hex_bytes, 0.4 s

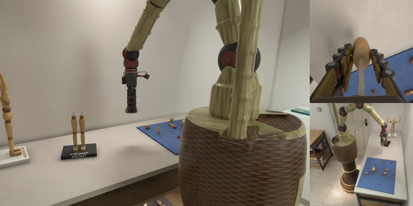R -113 315 1174, 1 100 1, -14 -1 99, 35. Base. Camera 1341, 1 24 97, 100 -3 0

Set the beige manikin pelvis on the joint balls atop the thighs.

C716776C68037F077FFFF800800800
